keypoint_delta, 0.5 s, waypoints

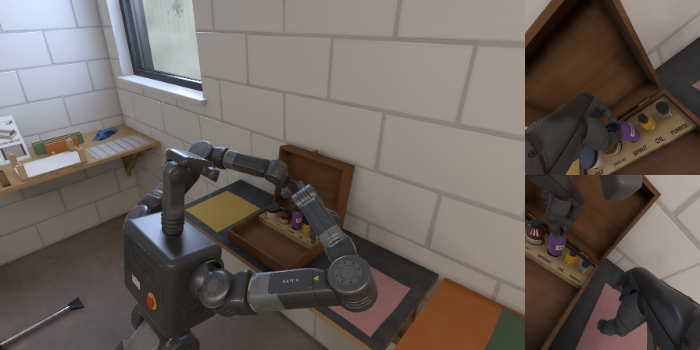R 179 708 923, 0 100 1, 72 -1 70, 44, tips 15 6 125, 15 87 125, 6 44 74, -10 40 66, -21 39 59. L 116 725 1122, 0 100 0, -72 0 -70, 5, tips 18 -32 124, 17 -60 126, 7 -45 63, -10 -43 56, -22 -42 51. Base. Camera 861, -1 46 89, 100 3 0

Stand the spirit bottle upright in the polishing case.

R500500500497500497503500503t500500500i500500500m500500500r500500500l500500499 L499517503504500504497500497t502482494i502517493r500500500l500500500 B500500500
